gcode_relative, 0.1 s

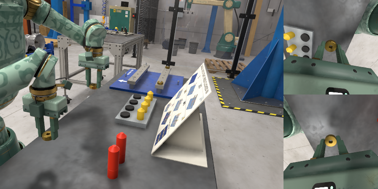R 411 -118 98, 1 0 -100, 100 -1 1, 33. L 425 167 167, 0 -1 -100, -100 1 0, 33. Base. Camera 772 -589 464, -17 91 -37, 97 22 9

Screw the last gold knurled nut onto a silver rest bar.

T1 G91 G1 X3.1 Y5.2 Z20.5 A0.0 B0.0 C0.0 S0.0
T2 G91 G1 X4.2 Y23.9 Z0.8 A0.0 B0.0 C0.0 S23.0
